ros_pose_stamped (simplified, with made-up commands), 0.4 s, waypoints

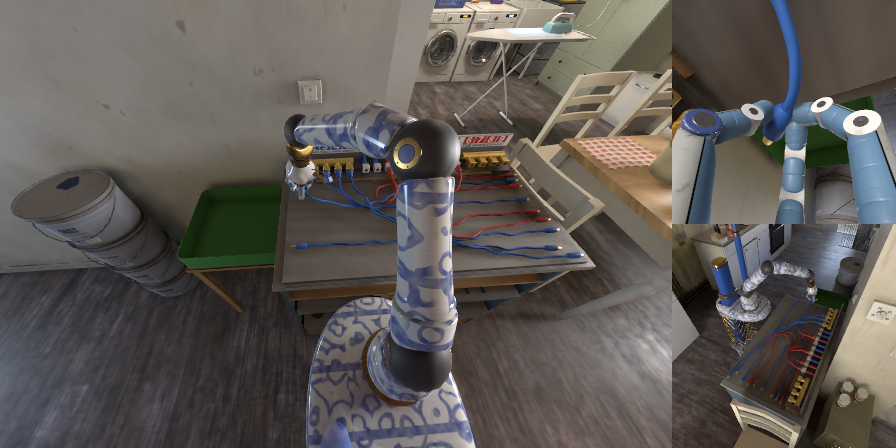R 572 227 110, 20 12 -97, -55 84 -1, 12, tips 0 -17 145, 13 8 142, 3 10 139. Base. Head -4 53. Camera 14 146 651, 60 -4 -80, -7 -100 0
pose: {position: {x: 0.5718, y: 0.2267, z: 0.1100}, orientation: {x: -0.285, y: 0.952, z: 0.027, w: 0.112}}
gripper: {position: 0.0120}
thumb: {thumb_x: 0.0000, thumb_y: -0.0166, thumb_z: 0.1452}
index: {index_x: 0.0125, index_y: 0.0077, index_z: 0.1420}
middle: {middle_x: 0.0033, middle_y: 0.0102, middle_z: 0.1391}
base: {forward: 0.0000, left: 0.0000, turn_left: 0.000}
head: {pan: -0.070, tilt: 0.925}

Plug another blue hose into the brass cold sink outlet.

pose: {position: {x: 0.5966, y: 0.2301, z: 0.1001}, orientation: {x: -0.024, y: 0.993, z: 0.000, w: 0.117}}
gripper: {position: 0.0424}
thumb: {thumb_x: 0.0000, thumb_y: 0.0233, thumb_z: 0.1123}
index: {index_x: -0.0266, index_y: -0.0151, index_z: 0.1001}
middle: {middle_x: 0.0295, middle_y: -0.0173, middle_z: 0.0988}
